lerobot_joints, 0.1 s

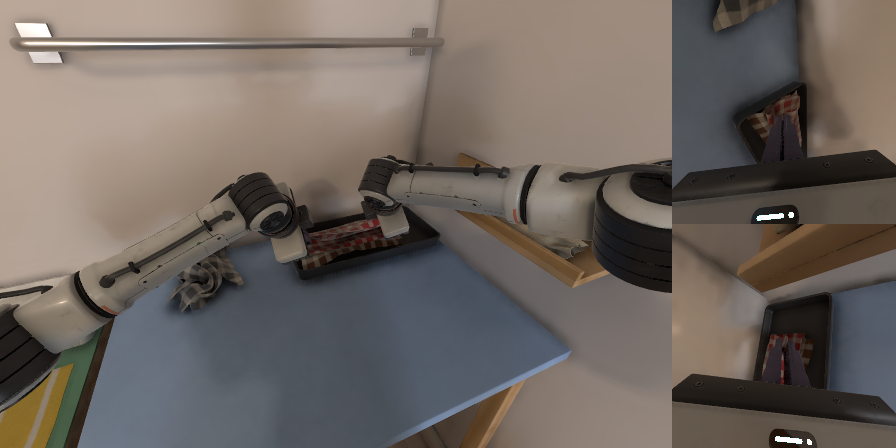R joints 100 7 -116 55 65 -59 -39, 762 -125 61, 69 -21 -69, -72 -29 -64, 8. L joints 70 21 -63 85 37 -75 -20, 684 69 60, 69 -13 -71, 71 29 64, 2. Torso joints 196. Base. Head 0 32. Camera 160 0 427, 85 0 -53, 0 -100 0
{"right_j1.pos": 99.7, "right_j2.pos": 6.7, "right_j3.pos": -115.7, "right_j4.pos": 55.1, "right_j5.pos": 65.1, "right_j6.pos": -59.0, "right_j7.pos": -39.3, "right_grip.pos": 6, "left_j1.pos": 69.7, "left_j2.pos": 20.5, "left_j3.pos": -63.1, "left_j4.pos": 84.8, "left_j5.pos": 36.9, "left_j6.pos": -74.8, "left_j7.pos": -20.0, "left_grip.pos": 2, "t1.pos": 195.7, "forward.pos": 0.0, "left.pos": 0.0, "turn_left.pos": 0.0, "pan.pos": 0.0, "tilt.pos": 32.0}

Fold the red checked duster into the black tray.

{"right_j1.pos": 99.8, "right_j2.pos": 7.4, "right_j3.pos": -115.8, "right_j4.pos": 56.6, "right_j5.pos": 64.2, "right_j6.pos": -58.6, "right_j7.pos": -37.8, "right_grip.pos": 4, "left_j1.pos": 69.4, "left_j2.pos": 20.6, "left_j3.pos": -63.4, "left_j4.pos": 85.5, "left_j5.pos": 35.9, "left_j6.pos": -74.6, "left_j7.pos": -19.4, "left_grip.pos": 0, "t1.pos": 195.7, "forward.pos": -0.2, "left.pos": 0.0, "turn_left.pos": 0.0, "pan.pos": 0.0, "tilt.pos": 32.1}
